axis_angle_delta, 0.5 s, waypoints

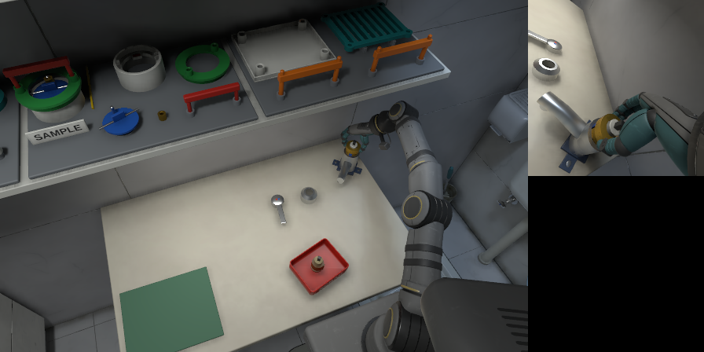R 628 -179 115, 0 0 -100, 78 63 0, 39, tips 14 12 105, 17 64 105, 4 63 105. Base. Camera -10 374 1053, 54 -21 -81, -34 -94 1

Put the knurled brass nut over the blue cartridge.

position: 0.1 0.1 -0.3; rotation: 0.00 0.00 -1.00 13.0; gripper: 2.4; thumb: 0.2 3.0 -0.8; index: 0.0 -2.0 -0.5; middle: 0.1 -1.0 -0.3
base: 0.0 0.0 0.0
